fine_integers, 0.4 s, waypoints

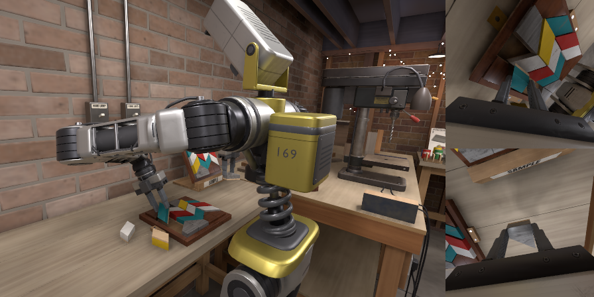R 365 -297 111, 0 0 -100, 1 -100 0, 49. L 387 72 55, -37 -22 -90, -80 -42 43, 33. Base. Camera -254 552 439, 60 -77 -20, -78 -62 4
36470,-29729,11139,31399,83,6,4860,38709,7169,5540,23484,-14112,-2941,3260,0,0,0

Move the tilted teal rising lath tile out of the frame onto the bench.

36465,-29728,11150,31398,83,6,4471,38724,7152,9287,23488,-14104,-2941,2397,-6,0,0
